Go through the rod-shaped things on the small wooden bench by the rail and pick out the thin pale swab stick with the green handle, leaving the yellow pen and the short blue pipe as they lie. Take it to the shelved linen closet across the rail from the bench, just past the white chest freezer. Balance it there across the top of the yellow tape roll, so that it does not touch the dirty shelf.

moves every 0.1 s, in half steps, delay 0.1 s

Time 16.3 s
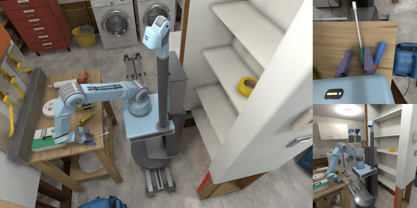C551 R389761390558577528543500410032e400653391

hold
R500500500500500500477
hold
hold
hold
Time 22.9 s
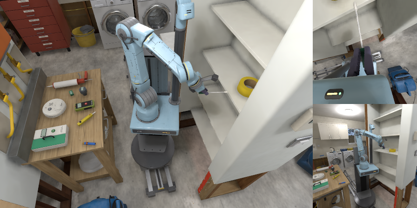C551 R563672410564576506509500400011e466609451

B500500536
B500500529
B500500523
B500500515
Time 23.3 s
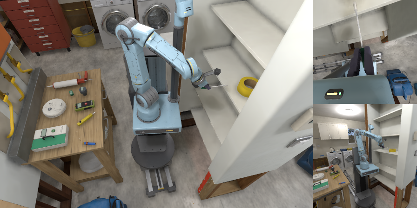C551 R566672418564576512518500402011e466609450

B500500507
hold
hold
R519500505
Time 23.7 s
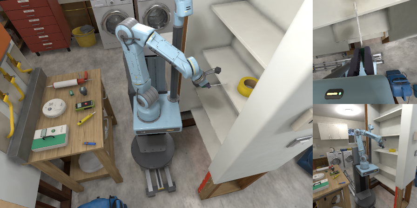C551 R567672419563576513520500402011e466609450

R539500512
R559502515
R570502518500498500500
R584504524
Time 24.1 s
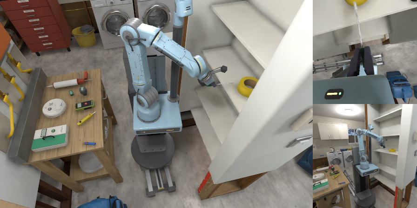C551 R579673423563576513520500402011e475607444

R593506526
R595506527500498500500
R593506526
R582508523
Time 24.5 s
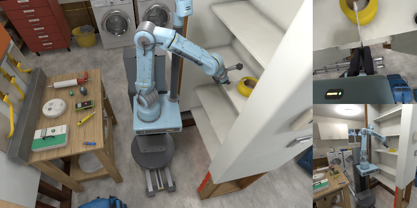C551 R599674428563577514521501402011e492607432

R566508520499498498500
R548506516
R533502509
R516500505
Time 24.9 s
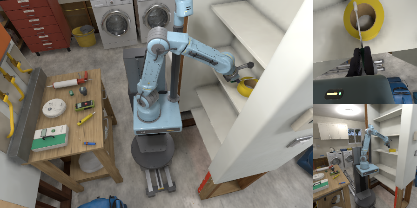C551 R611675431563576514522500402011e502609426

hold
hold
hold
R513508499
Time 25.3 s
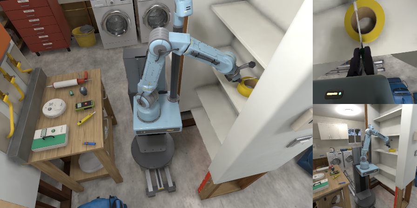C551 R611675431563576514522500402011e503609426

R530516499498500501500
R542524501
R546524504
R538518502
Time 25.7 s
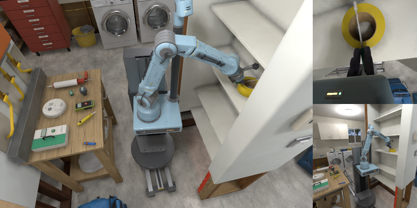C551 R619680432563577514522500402011e512611423

R526512501
R512504500500500500500
hold
hold
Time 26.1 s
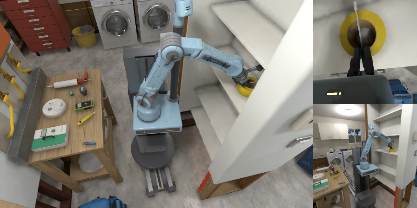C551 R623681432562577514522500402011e515613422

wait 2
R500502500
R500504500
R500506500
R501506502
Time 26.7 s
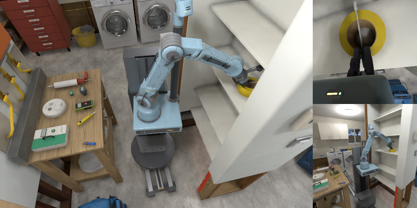C551 R623682432563577514522500402011e516613422

R501506502
R500508500
R498512501
R500512500
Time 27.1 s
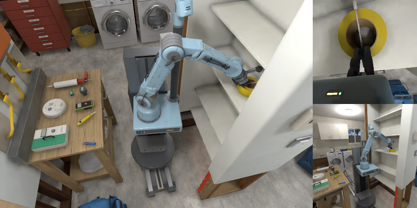C551 R623684432563577514522500402011e516613422

R500512500
R502514499
R502500499
hold
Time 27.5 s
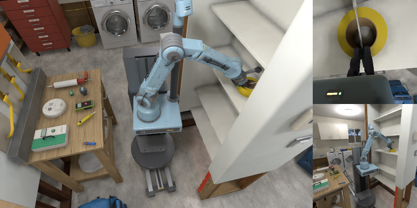C551 R623684432563577514522500402011e516613422

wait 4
R501500502
R501498502
hold
hold
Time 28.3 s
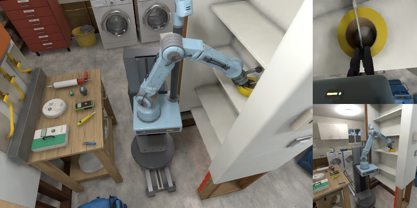C551 R623684432562577514522500402011e516613422

hold
R500500500502500499519
hold
R500500500500500500500
hold
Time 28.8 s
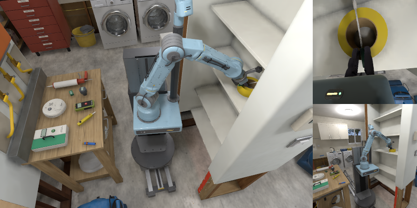C551 R623684432563577514522500402026e516613422

hold
hold
R499498498
R499494494
R491490492
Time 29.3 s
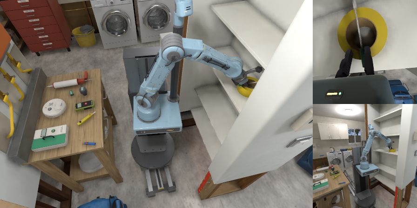C551 R623683432563577514522500402030e516613421

R476484490
R459480489
R444478486
R429478485
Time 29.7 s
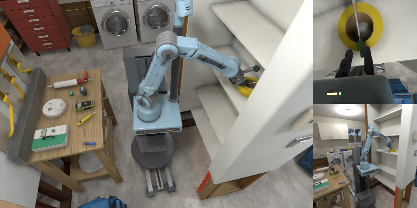C551 R615679429563577514522500402030e507610423

R418478482
R418482482
R423484481
R432486485502500499500
